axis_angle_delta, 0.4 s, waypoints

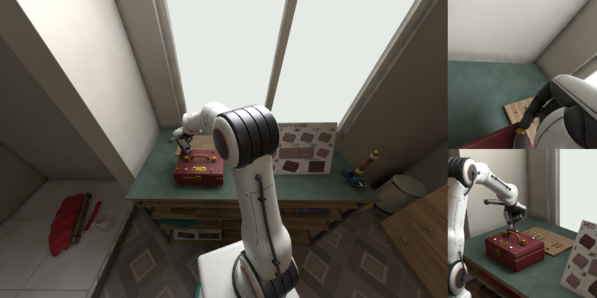R 709 161 104, 3 0 -100, 94 35 3, 2, tips 24 49 154, 26 81 157, 9 63 89, -14 61 80, -31 59 72. Base. Camera 21 132 709, 70 -22 -67, -30 -95 0

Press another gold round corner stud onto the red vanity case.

position: -0.1 0.0 -1.0; rotation: -0.42 0.91 0.06 0.1; gripper: 0.0; thumb: 0.2 1.3 -0.5; index: 0.2 -1.2 -0.6; middle: 0.0 0.1 0.0; ring: 0.0 0.0 0.0; little: 0.0 0.0 0.1
